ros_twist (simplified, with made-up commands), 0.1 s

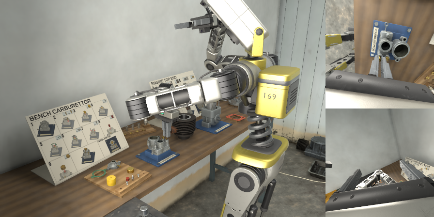R 294 82 1421, 27 96 -7, 95 -27 -15, 110. L 367 131 937, 0 0 -100, 99 -15 0, 8. Base. Camera -371 1106 1482, 58 -75 -33, -79 -61 -2

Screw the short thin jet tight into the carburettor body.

right_twist: {linear: {x: 0.000, y: 0.000, z: 0.000}, angular: {x: 0.00, y: 0.00, z: 0.00}}
right_gripper: {position: 0.110}
left_twist: {linear: {x: 0.009, y: -0.006, z: 0.000}, angular: {x: 0.00, y: 0.00, z: 0.00}}
left_gripper: {position: 0.000}
cmd_vel: {linear: {x: 0.000, y: 0.000}, angular: {z: 0.00}}
